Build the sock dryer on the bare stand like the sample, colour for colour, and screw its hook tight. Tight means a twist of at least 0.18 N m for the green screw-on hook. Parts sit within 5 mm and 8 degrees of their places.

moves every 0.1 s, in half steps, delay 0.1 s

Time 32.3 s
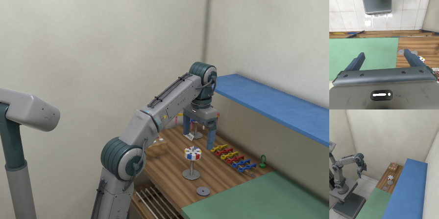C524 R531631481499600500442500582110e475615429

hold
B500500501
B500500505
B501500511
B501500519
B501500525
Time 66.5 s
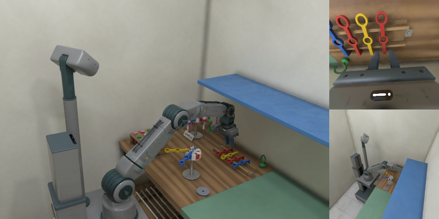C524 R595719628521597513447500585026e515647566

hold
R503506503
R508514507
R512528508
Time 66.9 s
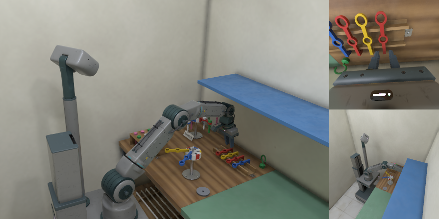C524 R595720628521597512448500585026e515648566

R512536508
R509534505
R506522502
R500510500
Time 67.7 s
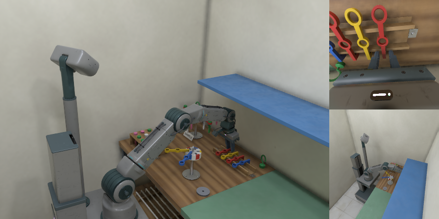C524 R597727629521597512448500585026e518652568

hold
R500500500
hold
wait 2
R500486500
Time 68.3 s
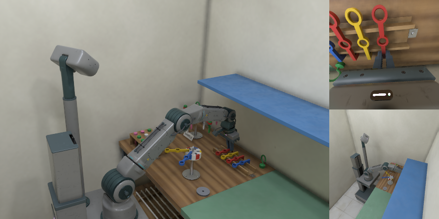C524 R597727629520597512448500585009e518653568

R498472499
R492452498
R481446494500504500500
R453454490502508501500
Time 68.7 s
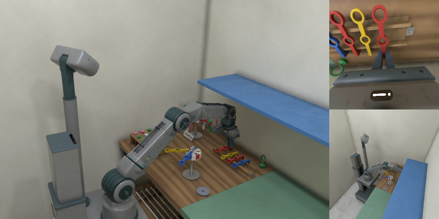C524 R597720629520597512448500586009e517651567

R424470483501510502500
R402478479499514502500
R392480478499518504500
R386478482499524504500
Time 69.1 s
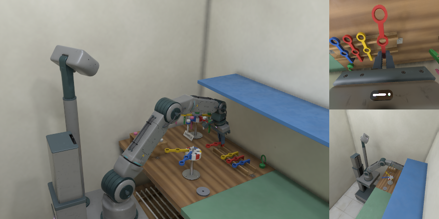C524 R581714626520597511456499590009e507638563

R389474487498530506500
R400472499498540506500
R417470504500550508500
R431466492498560506500
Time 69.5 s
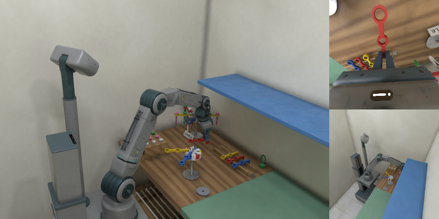C524 R559709624519598506478499598009e491627559

R443460468498566506500
R449454441497570503500
R453454419498572501500
R456454405496572499500
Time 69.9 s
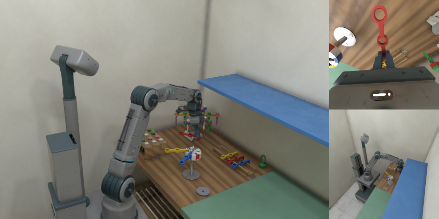C524 R548700616517598496525500597009e482622556

R460454398496570499500
R462454397497570497500
R464456399495566494500
R467468415495556494500
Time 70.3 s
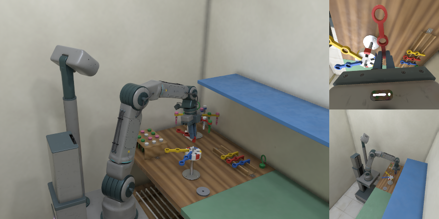C524 R539691596514598486568501574009e472616544

R476484434495544496500
R487506461497528497500
R493518481
R497518495500504500500
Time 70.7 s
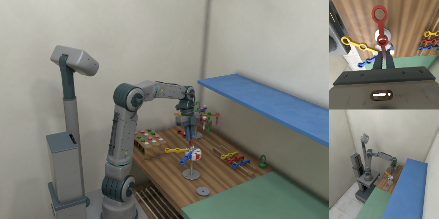C524 R535689584513597480585500553009e467613535

hold
R502500501500500500500
hold
R500500500
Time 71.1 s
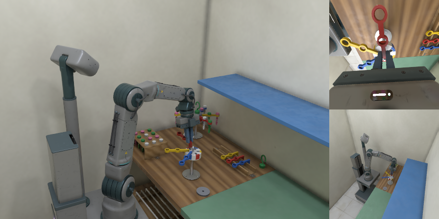C524 R535691584513597480585500552009e467613535

R500504500
R501508498498500499500
R501510498
R500512500
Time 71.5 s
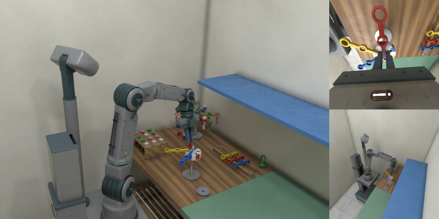C524 R535692584513597479585500552009e467613535

R498512499499500502500
R500512500
R500512500
R500512500
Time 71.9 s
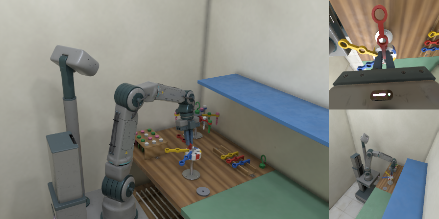C524 R534694584512597478585501552009e468613536

R501512498
R500512500
R500510500
R500510500
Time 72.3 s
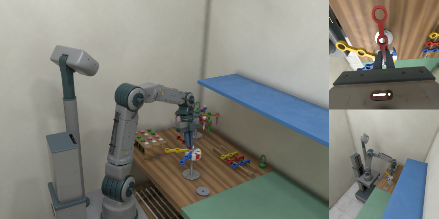C524 R534697584512597478585501552009e468613537

R502510501
R502510501
hold
hold
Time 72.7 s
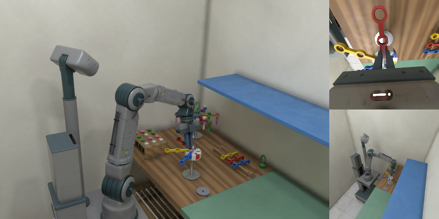C524 R534698584512597478585501552009e469613537

hold
R500502500501500498514
hold
hold
hold
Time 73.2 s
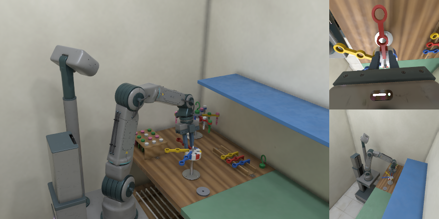C524 R534699584513597478585500552023e468613537

R501494498
R501482498
R505468504499496502500
R512460510501490502500
R529472521501478502503
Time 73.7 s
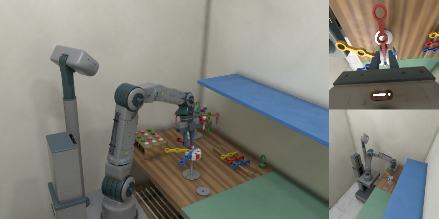C524 R535695584513597478585501553023e468613536

R548496533503462505500
R567520547503448505500
R580534553505438506500
R586540547505432506500
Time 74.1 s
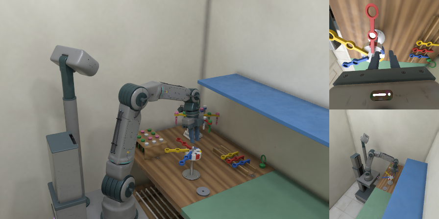C524 R542693589513598482573502568026e473615542

R588546539505430504500
R589552531504430501500
R589556523504430499500
R590562513503432497500
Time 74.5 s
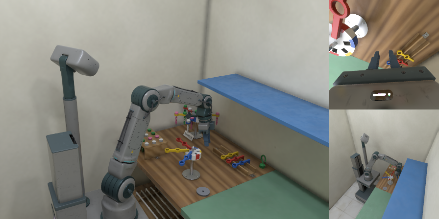C524 R561703599516599494529501596026e484621551

R592564501504432495500
R592560499502434492500
R599550503502436492500
R602526516502444492500
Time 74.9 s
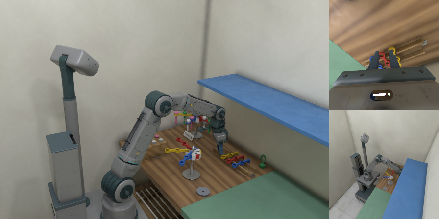C524 R580715600519598504482499598026e499628553

R600498528502456494500
R586482534502470494500
R567484535501482496500
R546498528501490496500
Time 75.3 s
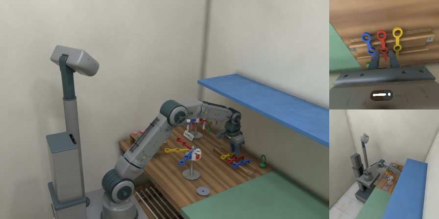C524 R599717605520597512451499587026e514639554

R528514519
R514518508
R505510504
hold
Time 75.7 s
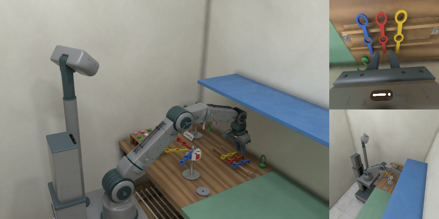C524 R606718609521597513447500585026e520646557

hold
hold
R504506501
R507516504499500502500
